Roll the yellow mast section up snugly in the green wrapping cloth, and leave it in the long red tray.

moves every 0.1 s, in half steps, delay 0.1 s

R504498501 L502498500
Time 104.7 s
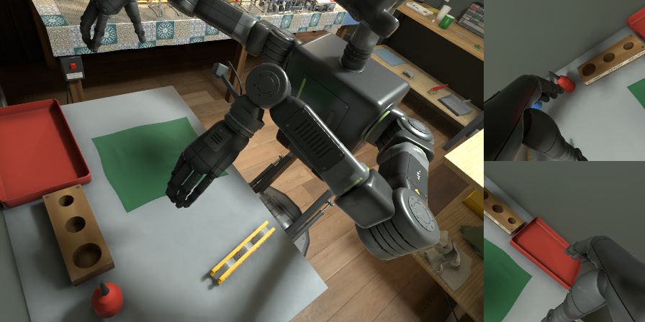C547 R452593409500600500426500433096t515488623i521606624m504606625r487607622l472604602e481588489 L507612333500600500574500567096t515512623i521394624m504394625r487393622l472396602e588585305

R504498499
R505498495499500498500 L504498499
R509500490495500495500
R514504485492500492500
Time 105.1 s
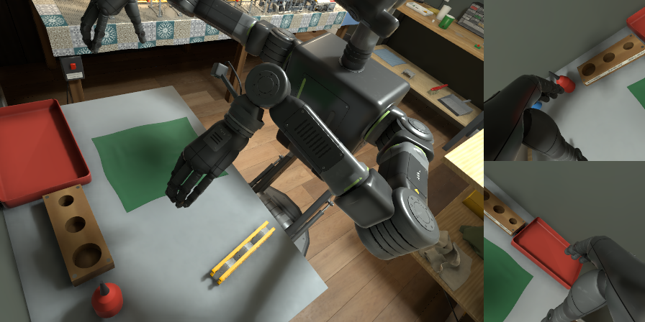C547 R452593408502600499426501433096t515488623i521606624m504606625r487607622l472604602e481588489 L507612333500600500574500567096t515512623i521394624m504394625r487393622l472396602e588585305

R522508479487502486500
R528508472485502480500
R531508467482502475500
R537510462479504470500e501506504
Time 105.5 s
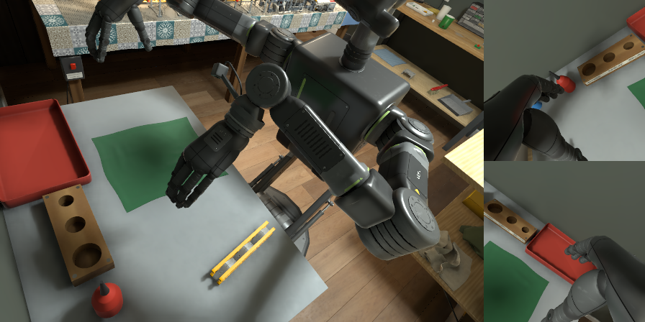C547 R457595403513599490425503434096t515488623i521606624m504606625r487607622l472604602e481590489 L507612333500600500574500567096t515512623i521394624m504394625r487393622l472396602e588585305

R543508459476506465500e502504507
R550504457475508459500e501508504
R555502454473510452500e499512498
R557498453473512444500e500514502
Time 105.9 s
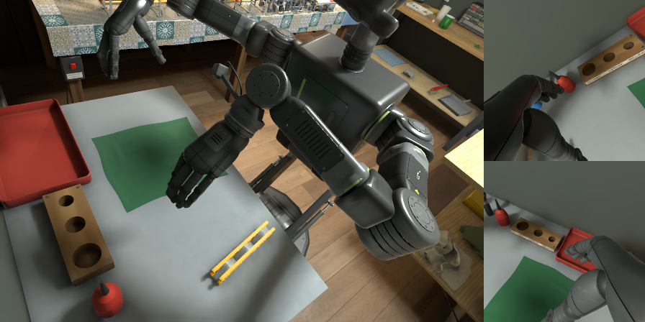C547 R469596392542585469424515436096t515488623i521606624m504606625r487607622l472604602e481592489 L507612333500600500574500567096t515512623i521394624m504394625r487393622l472396602e588585305

R557490453473514435500e500516502
R555482454475516430500e501514504
R553474456475520421500
R548468458477522412500
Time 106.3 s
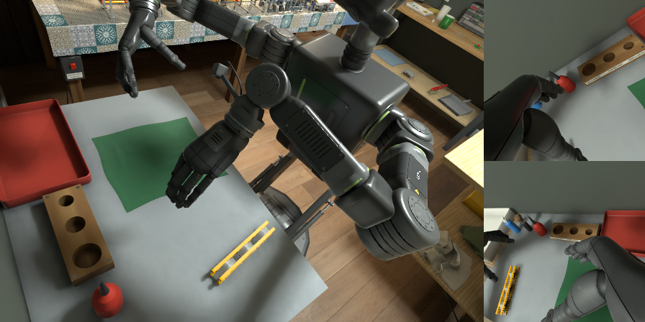C547 R480593382570553452430537440096t515488623i521606624m504606625r487607622l472604602e481594489 L507612333500600500574500567096t515512623i521394624m504394625r487393622l472396602e588586305

R537462462481524404500
R522456464485526397500e502516507
R504456468489526390500e504514509
R486458474492526385500
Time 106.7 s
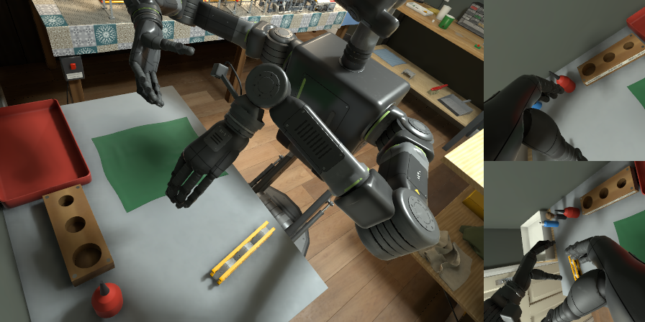C547 R486583373575491435459572443096t515488623i521606624m504606625r487607622l472604602e481598490 L507612333500600500574500567096t515512623i521394624m504394625r487393622l472396602e588586305

R471464476497524382500
R460472479499520382500
R455480480500516386500e500510500
R455486482498514394500e500504500
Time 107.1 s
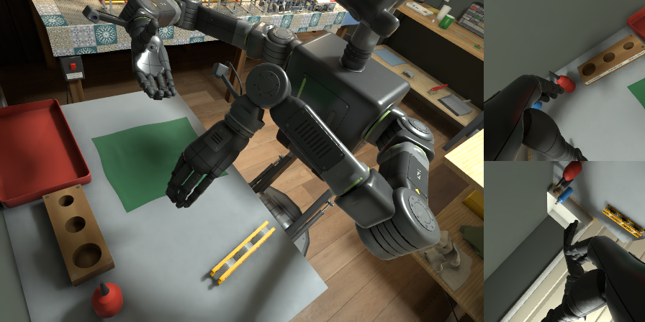C547 R475574367523438425528578444096t515488623i521606624m504606625r487607622l472604602e481602490 L507612333500600500574500567096t515512623i521394624m504394625r487393622l472396602e588585305

R459488483499510407500e498502493
R462492480499504413500e495500488
R464496478498502417500e493498486
R465506477500504419500e493498486
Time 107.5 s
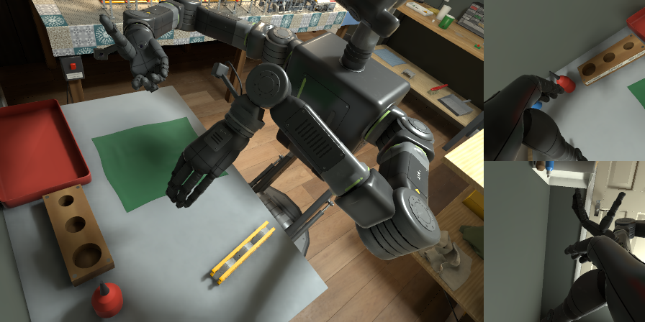C547 R464572363476438425567545441096t515488623i521606624m504606625r487607622l472604602e480602488 L507612333500600500574500567096t515512623i521394624m504394625r487393622l472396602e588585305

R465516477504504420500e494498484
R465526477506502419500e494496484
R469534478509502418500e494494484
R475544477512502421500e494494484
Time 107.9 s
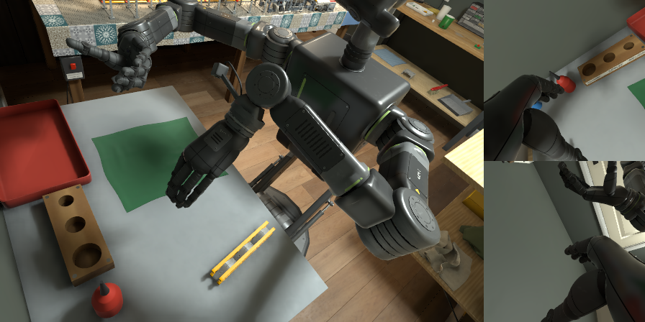C547 R455579358444466424580502440096t515488623i521606624m504606625r487607622l472604602e479601485 L507612333500600500574500567096t515512623i521394624m504394625r487393622l472396602e588585305

R481552477514502421500e494494484
R489560479514502419500e494494482
R499566479516502420500e494494484
R509568482518500422500
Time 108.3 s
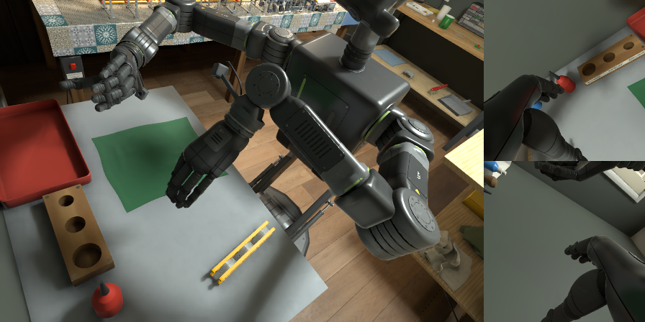C547 R451594353436511424569463437096t515488623i521606624m504606625r487607622l472604602e478599482 L507612333500600500574500567096t515512623i521394624m504394625r487393622l472396602e588585305

R519568484519498424500
R526566488521498427500e495488486
R534560490521498427500e495484486
R541556492522498429500e496488484
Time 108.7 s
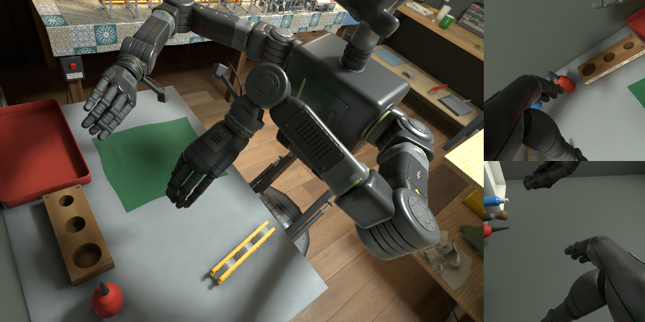C547 R457610351456554428542442431096t515488623i521606624m504606625r487607622l472604602e477598479 L507612333500600500574500567096t515512623i521394624m504394625r487393622l472396602e588586305

R549552496522496431500e496492484
R554548499523496434500e496492483
R557546504529494435500e496494483
R555536512534490447500
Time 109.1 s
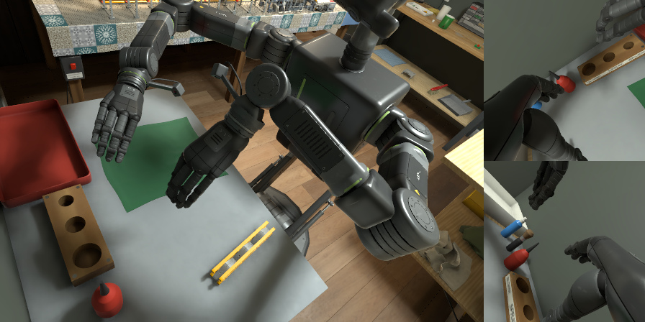C547 R467621351487577438517440422096t515488623i521606624m504606625r487607622l472604602e476596477 L507612333500600500574500567096t515512623i521394624m504394625r487393622l472396602e588586305

R540530521535486470500
R518522525534486490500e497508487
R503516528531488500500e497512489
R495516530530492505500e497512487
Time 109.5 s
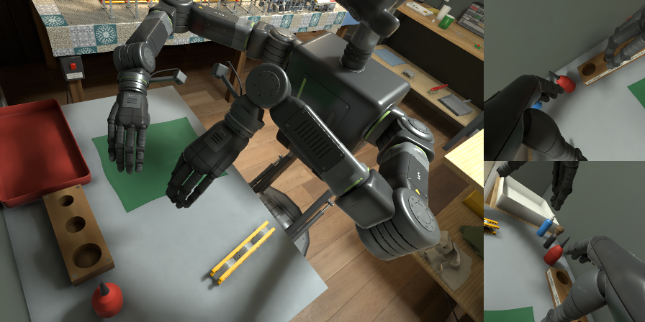C547 R474629357508592461515461409096t515488623i521606624m504606625r487607622l472604602e476597473 L507612333500600500574500567096t515512623i521394624m504394625r487393622l472396602e588585305

R488512530527494509500e498508491
R486508531525496508500e498506491
R485510533525496506500e498508491
R486506531521498505500e500508494
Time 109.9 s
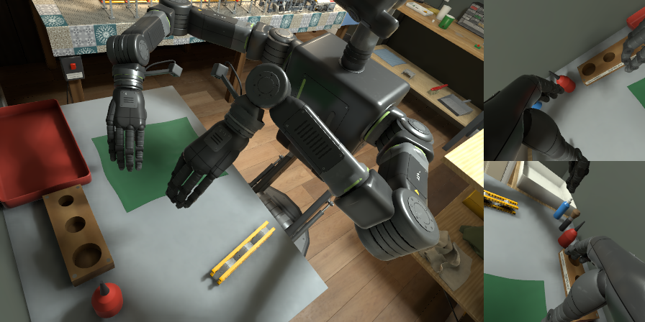C547 R471632363505597477520477405096t515488623i521606624m504606625r487607622l472604602e475598473 L507612333500600500574500567096t515512623i521394624m504394625r487393622l472396602e588586305

R487504528519500505500e500506494
R487504526517500504500e499506496
R488504524516500504500e498504491
R491502520514500503500e499504496
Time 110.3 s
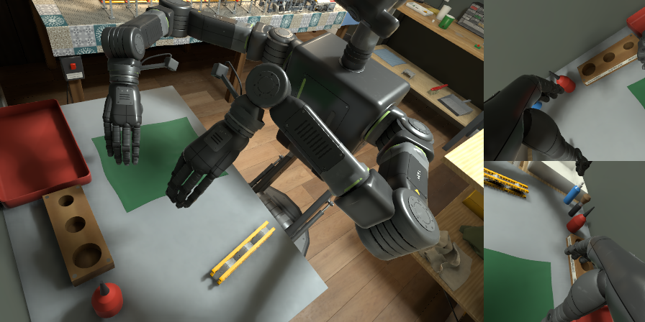C547 R467634370502600491521491403096t515488623i521606624m504606625r487607622l472604602e475599472 L507612333500600500574500567096t515512623i521394624m504394625r487393622l472396602e588585305

R494498517512500503500e500502494
R497500514510500501500e500504494
R498498510506500501500
R500498506504500501500
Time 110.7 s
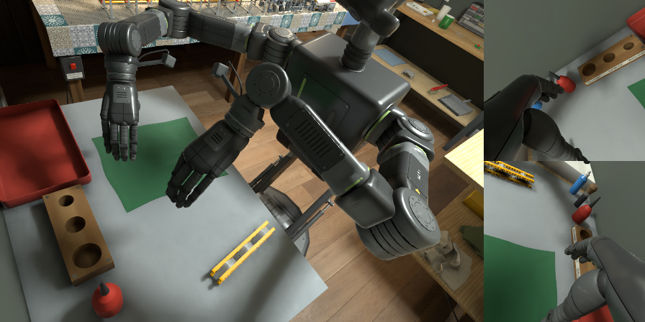C547 R465634374501600499521499402096t515488623i521606624m504606625r487607622l472604602e475600471 L507612333500600500574500567096t515512623i521394624m504394625r487393622l472396602e588585305

hold
R502498499
R502498499
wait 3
R504496501
R504494501
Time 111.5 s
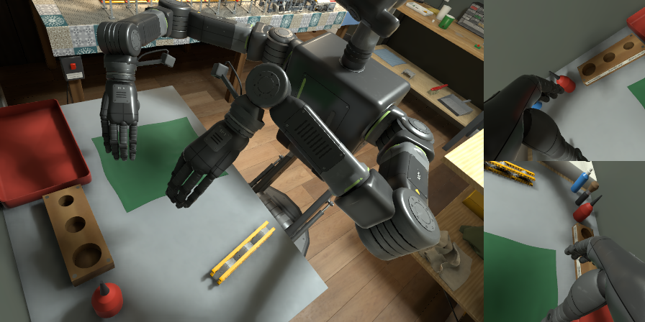C547 R465634374500600500521500402096t515488623i521606624m504606625r487607622l472604602e475600471 L507612333500600500574500567096t515512623i521394624m504394625r487393622l472396602e588585305

hold
R504496499
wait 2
L502498500
L501498502502500500500
L503500505508502502500
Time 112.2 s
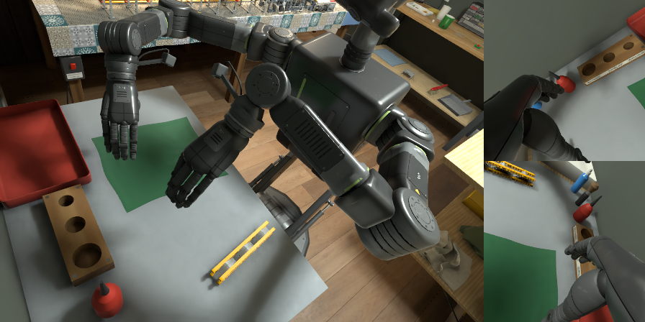C547 R465634374500600500521500402096t515488623i521606624m504606625r487607622l472604602e475600471 L507612333500600500574500567096t515512623i521394624m504394625r487393622l472396602e588585305

L502504509512504501500
L503506513518504503500e510506492
L501506519524504504500e513506491
L500502523530506505500e515510489
